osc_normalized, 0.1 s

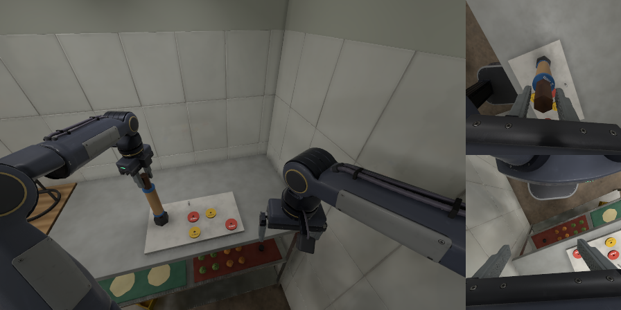R 295 -106 1121, 0 0 -100, 0 100 0, 110. L 486 352 1092, 0 0 -100, 99 -15 0, 39. Base. Camera 58 7 1559, 78 6 -62, 8 -100 0

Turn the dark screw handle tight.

[0.000, 0.000, 0.000, 0.000, 0.000, 0.000, -1.00, 0.003, -0.002, 0.001, -0.011, -0.005, 0.333, 0.29, 0.000, 0.000, 0.000]
